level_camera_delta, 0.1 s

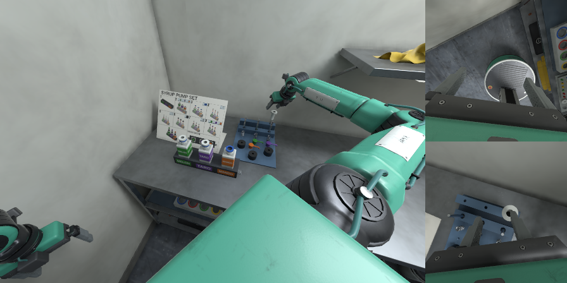R 352 431 732, -10 87 48, 98 1 20, 53. L -424 512 65, 0 100 0, 77 0 64, 110. Base. Head -40 44. Camera 632, 0 70 72, 100 0 0

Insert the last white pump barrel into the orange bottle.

R523517518509521500500 L500500500 B500500500
